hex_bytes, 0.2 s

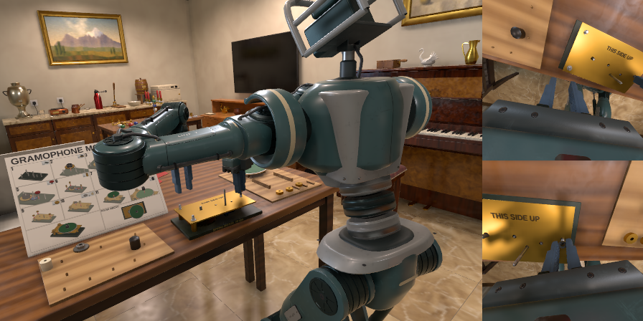R -28 390 991, 1 100 1, 62 -1 78, 14. L -183 308 819, 0 100 0, 74 0 67, 25. Base. Camera 1272, -2 28 96, 100 6 0

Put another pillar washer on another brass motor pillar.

8027FD81B800800800E4A800800800800800800C4F800800800
